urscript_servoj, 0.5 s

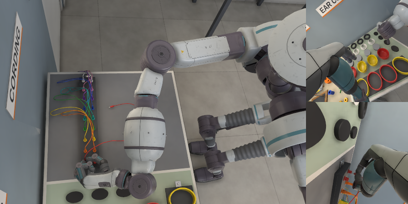R joints 126 -6 -106 79 -155 103 -144, 838 161 55, 41 -84 -37, 90 43 1, 0, tips 24 48 133, 27 68 136, 9 56 79. L joints 5 69 76 133 89 -100 22, 435 518 252, 0 0 -100, -100 0 0, 119, tips 21 14 152, 30 -130 154, 6 -130 154. Torso joints 282. Base. Camera 805 437 1068, -22 -44 -87, -98 11 19
servoj([2.1948, -0.0970, -1.8524, 1.3858, -2.7059, 1.8046, -2.5220]) # right
rq_move(255) # right
set_thumb([0.024, 0.048, 0.133]) # right
set_index([0.027, 0.068, 0.136]) # right
set_middle([0.009, 0.056, 0.079]) # right
servoj([0.0823, 1.1985, 1.3301, 2.3154, 1.5479, -1.7448, 0.3866]) # left
rq_move(0) # left
set_thumb([0.021, 0.014, 0.152]) # left
set_index([0.030, -0.130, 0.154]) # left
set_middle([0.006, -0.130, 0.154]) # left
set_torso([0.282])
set_base([0.000, 0.000, 0.0000])

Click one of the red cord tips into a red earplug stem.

servoj([2.1956, -0.1009, -1.8519, 1.3802, -2.7047, 1.8029, -2.5237]) # right
set_thumb([0.025, 0.051, 0.132]) # right
set_index([0.028, 0.065, 0.134]) # right
set_middle([0.009, 0.056, 0.080]) # right
set_base([0.000, 0.000, 0.0001])
